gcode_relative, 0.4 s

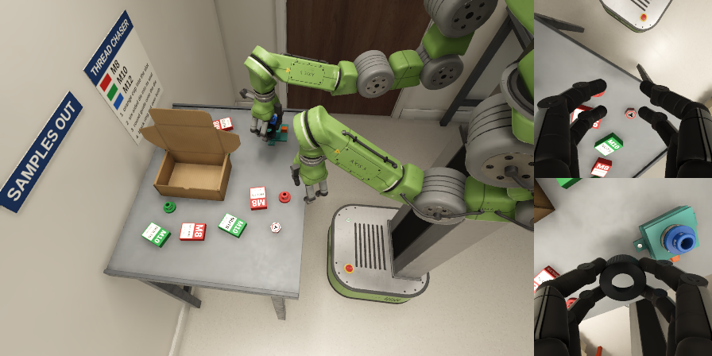R 524 -102 967, 1 1 -100, -42 -91 -1, 35, tips 19 -26 146, 18 26 146, -18 26 146, -18 -27 146. L 380 115 985, 0 0 -100, -50 86 0, 38, tips 18 27 146, 18 -27 146, -18 -28 147, -18 28 147. Camera 394 525 1703, 13 -51 -85, -99 -13 -7

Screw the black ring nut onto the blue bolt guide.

T1 G91 G1 X-0.7 Y-64.1 Z7.4 A-0.3 B-0.1 C33.6 S20.7
T2 G91 G1 X0.0 Y0.0 Z0.0 A0.0 B0.0 C0.0 S37.8
